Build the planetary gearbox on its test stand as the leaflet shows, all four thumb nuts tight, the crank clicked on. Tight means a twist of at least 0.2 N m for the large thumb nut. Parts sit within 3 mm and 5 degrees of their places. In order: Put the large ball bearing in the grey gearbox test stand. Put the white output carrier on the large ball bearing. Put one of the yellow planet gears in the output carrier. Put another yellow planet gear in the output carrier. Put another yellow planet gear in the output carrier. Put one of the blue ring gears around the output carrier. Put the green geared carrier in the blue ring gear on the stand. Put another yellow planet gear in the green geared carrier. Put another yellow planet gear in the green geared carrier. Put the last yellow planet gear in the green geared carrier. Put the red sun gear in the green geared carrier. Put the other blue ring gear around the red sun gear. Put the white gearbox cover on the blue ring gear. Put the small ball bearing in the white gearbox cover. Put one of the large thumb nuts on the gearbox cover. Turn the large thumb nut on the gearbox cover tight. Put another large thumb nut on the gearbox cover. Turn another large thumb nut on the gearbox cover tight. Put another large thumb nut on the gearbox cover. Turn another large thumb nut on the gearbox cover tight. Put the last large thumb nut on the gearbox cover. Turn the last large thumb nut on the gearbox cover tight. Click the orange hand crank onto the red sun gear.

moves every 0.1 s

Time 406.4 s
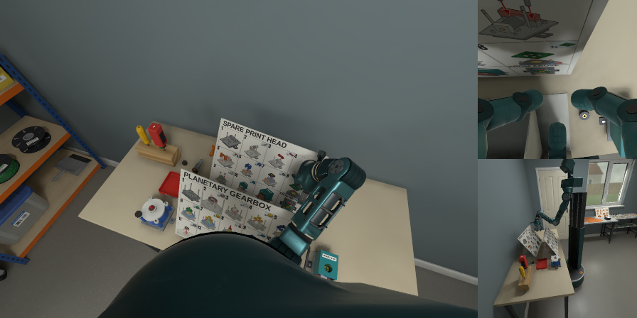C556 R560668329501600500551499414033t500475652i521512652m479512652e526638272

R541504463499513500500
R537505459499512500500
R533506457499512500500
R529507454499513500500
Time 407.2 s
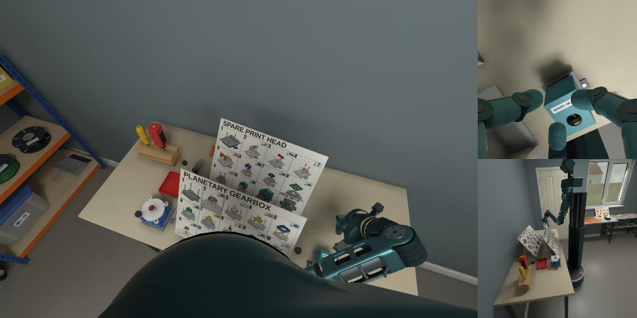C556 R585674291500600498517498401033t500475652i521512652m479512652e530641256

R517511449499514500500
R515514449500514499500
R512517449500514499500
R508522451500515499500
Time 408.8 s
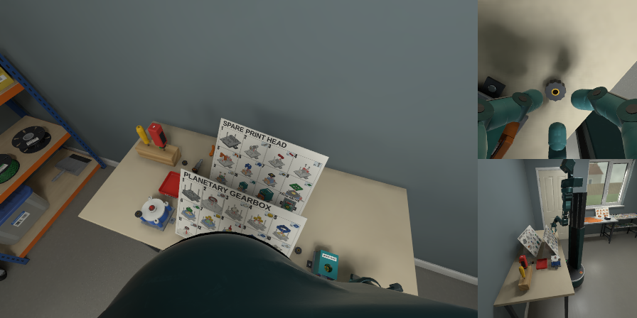C556 R590703255500600500473500404033t500475652i521512652m479512652e519645243

R504520503
R502519502
R501514500
R500509500
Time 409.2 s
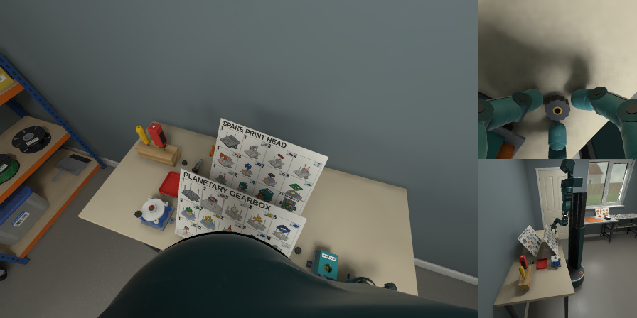C556 R591710256499600500473500404033t500475652i521512652m479512652e520644243

hold
R499502500
hold
R500500500
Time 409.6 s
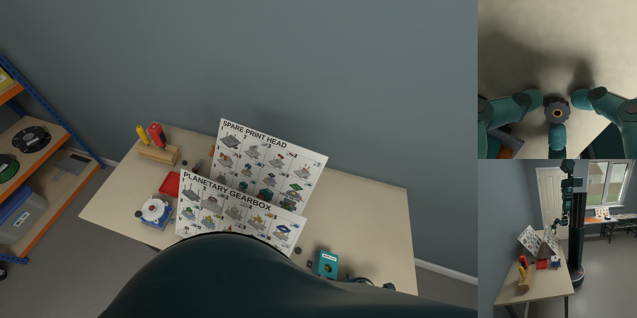C556 R590710256500600500473500404033t500475652i521512652m479512652e520644243

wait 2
Rt500504500i496498500m504498500
hold
Rt500504500i496498500m504498500
Rt500504500i496498500m504497500
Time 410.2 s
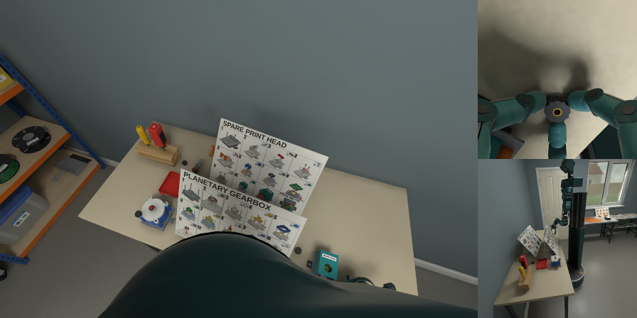C556 R591710256500600500473500404026t500478652i518511652m482511652e521644243

Rt500504500i496498500m504497500
Rt500501500i499499499m502499499
Rt500505498i493496496m508496496
Rt500509495i487492492m514492492
Rt500513494i484491491m516491491
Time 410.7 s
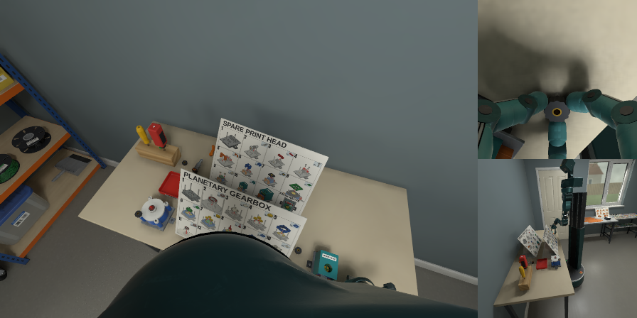C556 R591710256500600500473500404022t500481652i516509652m484509652e521644243

Rt500512494
hold
hold
R500489500
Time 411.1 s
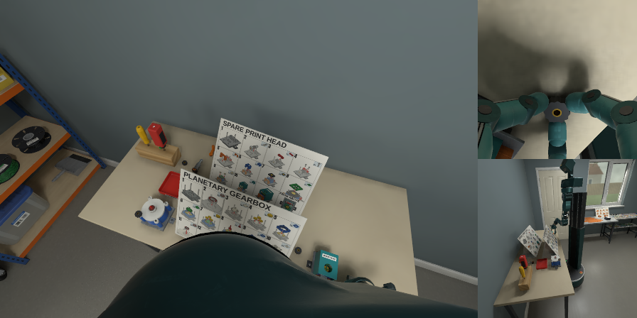C556 R591710256500600500473500404020t500481652i516509651m484509652e521644243

R500477500
R501468502500498500500
R502465505500494500500
R504461513500489501500
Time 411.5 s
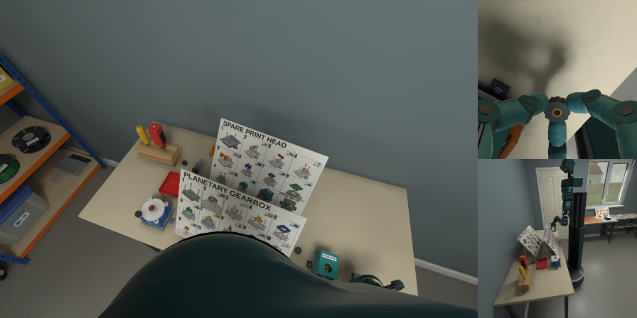C556 R591698257500600500476500403020t500481652i516509651m484509652e521644243

R503461522500484501500
R499464533500482501500
R494469541501481502500
R490474547501482502500
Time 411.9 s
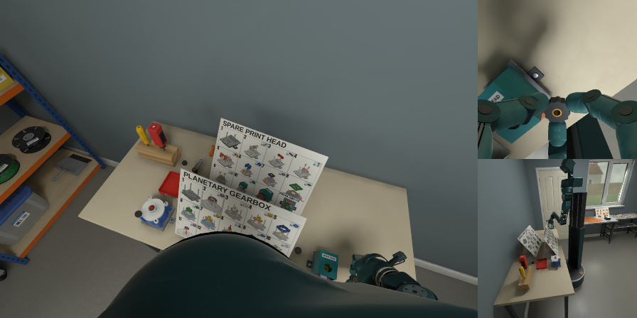C556 R591685267499600500497500400020t500481652i516509651m484509652e527642247

R486478550501483502500
R484482551501483501500
R482483551501483501500
R480484550501484501500
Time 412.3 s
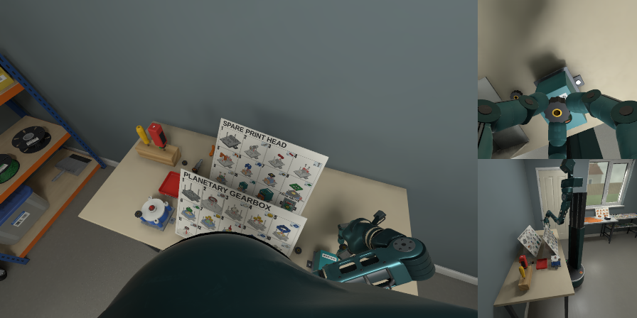C556 R584675291497600500526501403020t500481652i516509651m484509652e531640255

R478485549502485501500
R475486548502485502500
R473486547501485501500
R470486545501485501500
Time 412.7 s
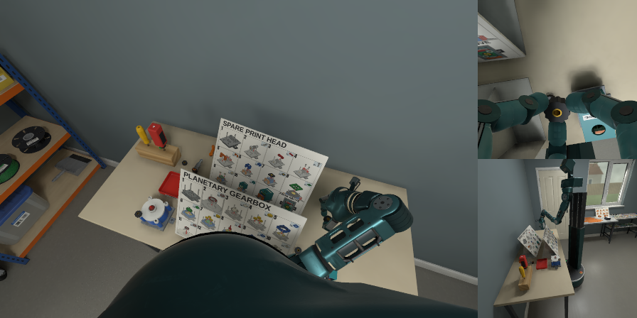C556 R573669311496600500547502412020t500481652i516509651m484509652e532638264

R467487543502485501500
R464489540502486501500
R460490537501487501500
R457489534502487500500
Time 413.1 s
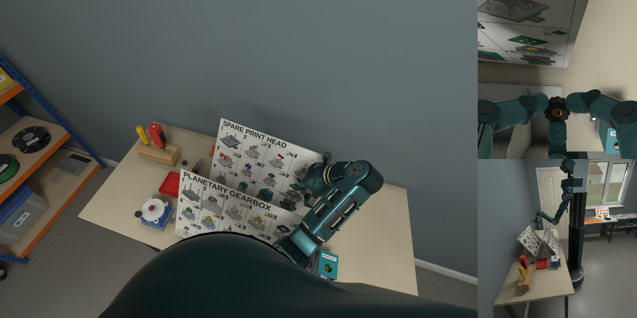C556 R558664328495600501564504423020t500481652i516509651m484509652e529636273

R454489532502487500500
R453490529502487500500
R452490527502487500500
R451489525502487501500i486492493
